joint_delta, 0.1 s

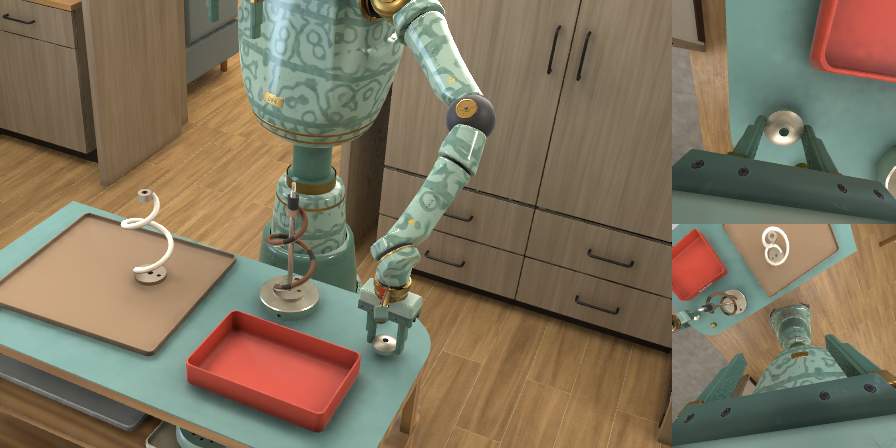R joints 123 10 -90 108 -91 103 -115, 285 24 518, 0 0 -100, 0 -100 0, 110. L joints 37 61 -77 66 95 -56 31, 347 514 29, -1 0 -100, 20 -98 0, 51. Torso joints 512. Base. Camera 1405 1222 1108, -66 -53 -54, -66 75 6

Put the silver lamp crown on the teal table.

L491478502467495518483488 B500500500
